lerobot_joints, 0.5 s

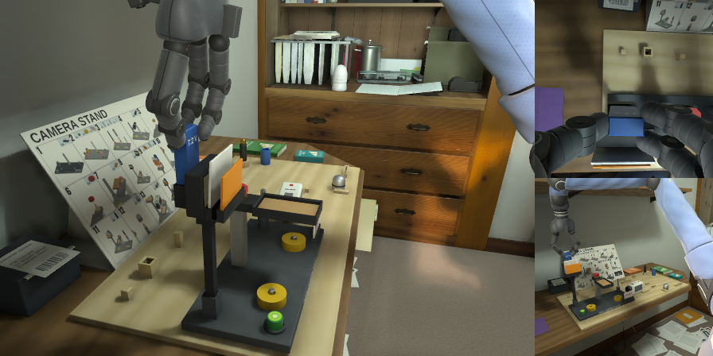R joints -22 147 32 94 -84 37 -94, 732 -460 328, 9 -20 -98, -78 -62 6, 25, tips 0 -24 176, 15 25 178, -15 23 178. Torso joints 413. Base. Camera 913 -4 461, -51 -77 -39, -83 56 0
{"j1.pos": -22.5, "j2.pos": 146.7, "j3.pos": 32.0, "j4.pos": 94.3, "j5.pos": -83.6, "j6.pos": 37.3, "j7.pos": -94.5, "grip.pos": 16, "thumb_x.pos": 0.0, "thumb_y.pos": -23.6, "thumb_z.pos": 175.9, "index_x.pos": 15.2, "index_y.pos": 24.5, "index_z.pos": 177.6, "middle_x.pos": -15.2, "middle_y.pos": 22.8, "middle_z.pos": 177.6, "t1.pos": 412.6, "forward.pos": 0.0, "left.pos": 0.0, "turn_left.pos": 0.0}

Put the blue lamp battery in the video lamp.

{"j1.pos": -21.4, "j2.pos": 146.6, "j3.pos": 29.8, "j4.pos": 97.3, "j5.pos": -79.3, "j6.pos": 36.5, "j7.pos": -91.4, "grip.pos": 7, "thumb_x.pos": 0.0, "thumb_y.pos": -1.0, "thumb_z.pos": 166.0, "index_x.pos": 15.2, "index_y.pos": 5.6, "index_z.pos": 170.6, "middle_x.pos": -15.2, "middle_y.pos": 4.6, "middle_z.pos": 170.8, "t1.pos": 413.1, "forward.pos": 0.0, "left.pos": 0.0, "turn_left.pos": 0.0}
